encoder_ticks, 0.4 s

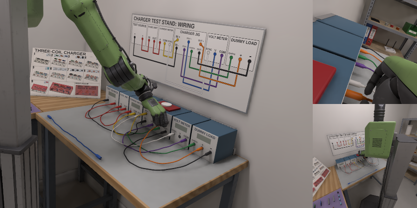R joints -9 36 81 -99 143, 262 -539 64, 7 -25 -97, -79 -61 10, 3, tips 17 33 107, 18 60 107, 7 43 70, -10 40 63. Torso joints 920. Base. Camera -874 -533 536, 95 2 -31, 6 -99 11
1949,2463,2968,926,3680,3,17,33,107,18,60,107,7,43,70,-10,40,63,920,0,0,2048

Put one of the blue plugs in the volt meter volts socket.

1940,2466,2998,904,3683,7,17,31,107,18,62,107,6,43,74,-10,40,65,920,0,0,2048
